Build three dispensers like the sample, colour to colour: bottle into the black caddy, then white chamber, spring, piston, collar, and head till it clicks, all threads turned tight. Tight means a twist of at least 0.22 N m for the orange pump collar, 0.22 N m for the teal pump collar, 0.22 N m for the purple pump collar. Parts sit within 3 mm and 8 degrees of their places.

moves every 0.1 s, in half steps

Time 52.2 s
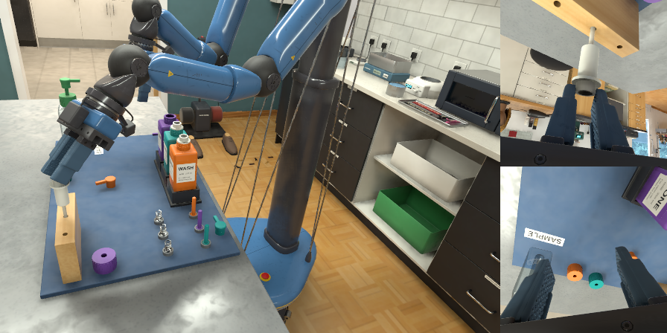C529 R426585484485597480581500442068e475567553 L424583375458571443580500440020e511553457

L500384503
L501386510500504500500
L505404526500508500500
L519424560500510500500
L531444595500510500500
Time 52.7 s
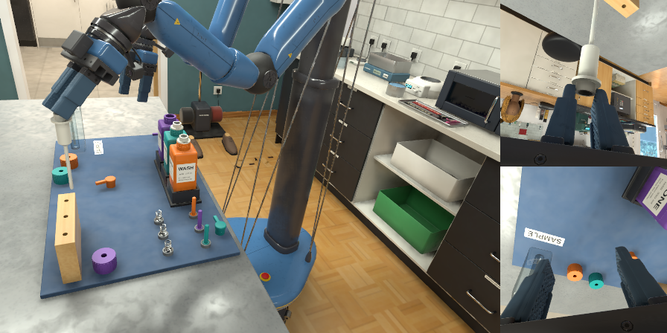C529 R425585484485597480581500442068e475567553 L426556381455571445577500436020e509551457

L537464617500510500500
L538478627500512500500
L538488627499512499500
L540492625499512499500
L538494627500514500500
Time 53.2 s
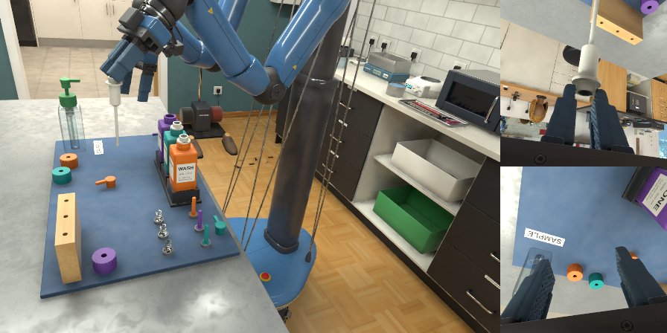C529 R426585484485597479581500442068e475567553 L437549415449570450570499428020e517563473

L538494627501514499500
L541494627501512499500
L543494628501514499500
L540494628501514499500
L537496622503514500500
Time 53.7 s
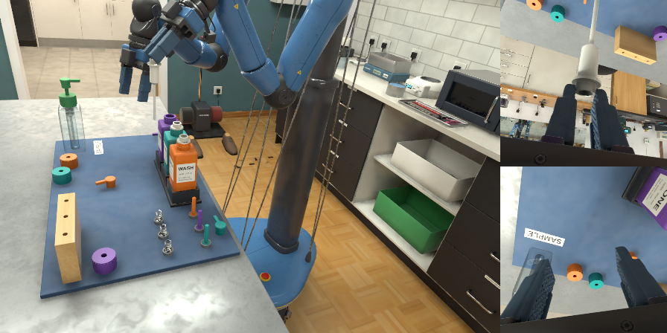C529 R426585484485597480581500442068e475567553 L448547453443571458559499419020e527569487

L532500600503512500500
L524504571501508499500
L512504538
hold
hold
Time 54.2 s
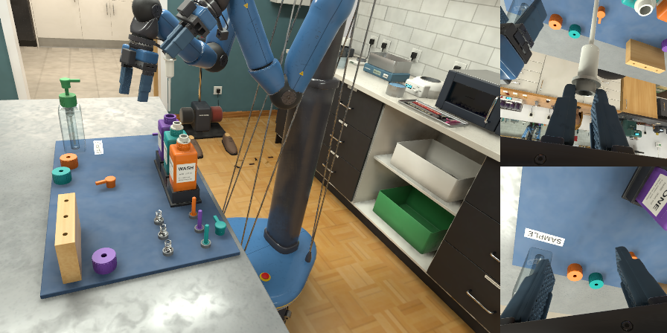C529 R426585484485597479581500442068e475567553 L453547466441571461555500416020e532571493

hold
hold
hold
L501520501
L501546501
L501574501
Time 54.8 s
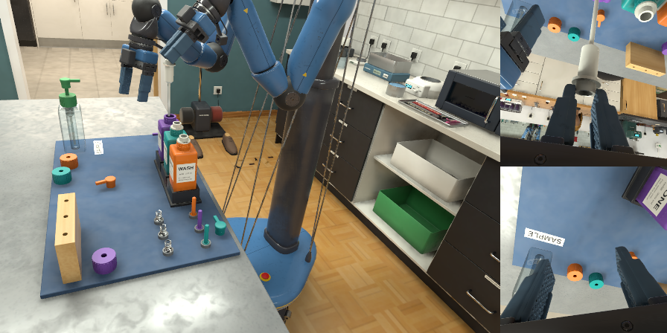C529 R425585484485597479581500442068e475567553 L453551466441571461555500416020e537573493

L501590501
L501586501
L501568501
L501548501
L501530501
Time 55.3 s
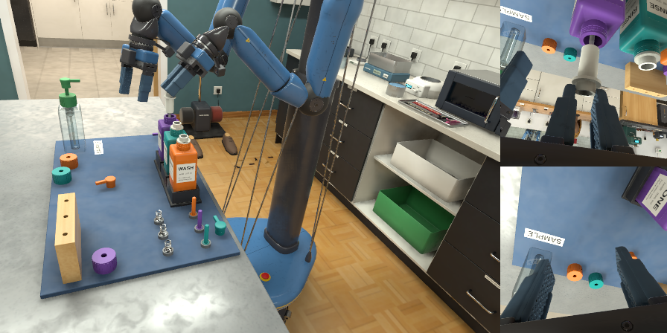C529 R426585484485597479581500442068e475567553 L453572466441571461555500416020e553575494

L500512500
L500502500
hold
hold
L500510500
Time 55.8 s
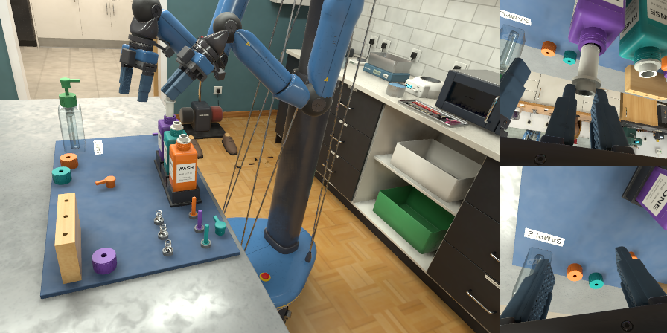C529 R426585484485597479581500442068e475567553 L453574466441571461555500416020e555575495

L500522500
L500536500
L501540501
L501534501
L500522500501500501516
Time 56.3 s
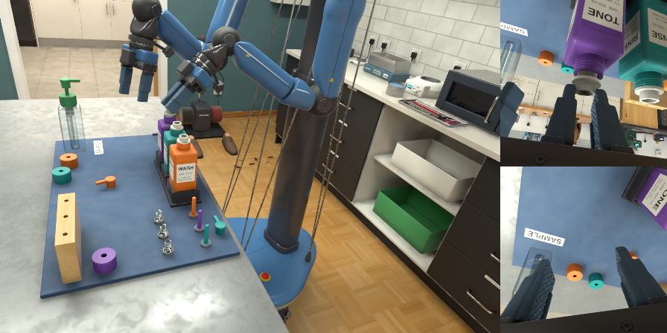C529 R426585484485597479581500442068e475567553 L453583466441571461555500416020e559575495

L500512500
hold
hold
hold
hold
L502476496500504497500
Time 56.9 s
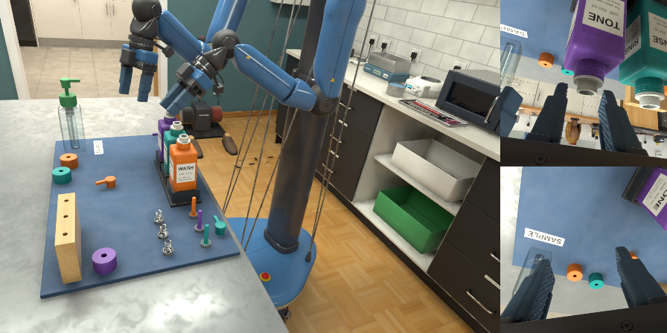C529 R426585484485597479581500442068e475567553 L453584466441571462555500416036e560575495

L500458486504510493500
L500462453509516489500
L499478418510520485500
L501508394512522483500
L502536384512524483500
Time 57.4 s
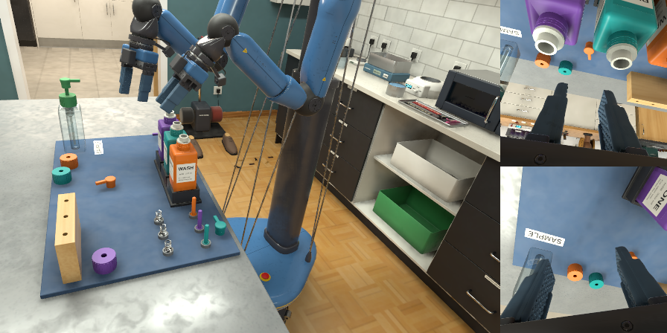C529 R426585484485597479581500442068e475567553 L453577453444579474543501410036e547574490

L504554383512524483500
L504560386512524483500
L507566388509524486500
L511570393505524487500
L522582404499522487500
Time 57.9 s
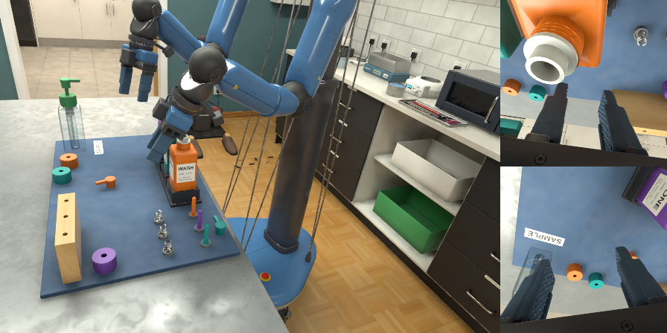C529 R426585484485597479581500442068e475567553 L454593421453588495522507403036e536570473

L529590420493522490500
L529584447492518494500
L525566471492512497500
L514536489493506498500
hold
